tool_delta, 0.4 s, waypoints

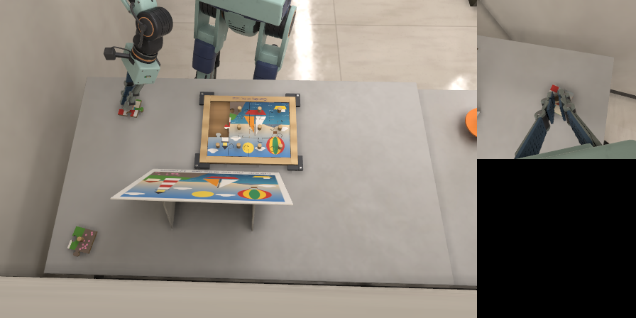R -343 859 506, -48 83 -27, -49 0 87, 10. Base. Camera 895, -1 94 35, 100 1 0

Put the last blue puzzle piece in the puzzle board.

R519483459507500490490 B500500500
